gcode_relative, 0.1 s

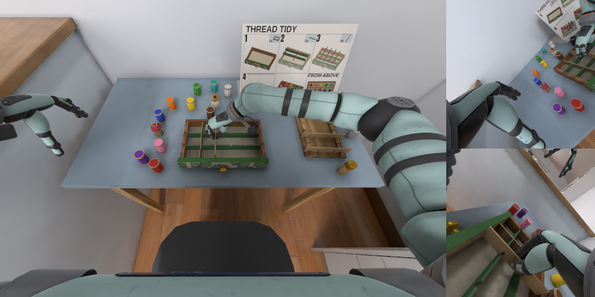R 468 28 55, 0 11 -99, -4 99 11, 0, tips 13 33 104, 17 44 106, 3 44 105. L 339 323 258, 0 0 -100, -100 0 0, 81, tips 13 10 103, 18 -89 104, 3 -89 105. Base. Head 0 52. Camera 132 1 531, 51 0 -86, 0 -100 0

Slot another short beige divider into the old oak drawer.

T1 G91 G1 X0.0 Y0.0 Z-3.8
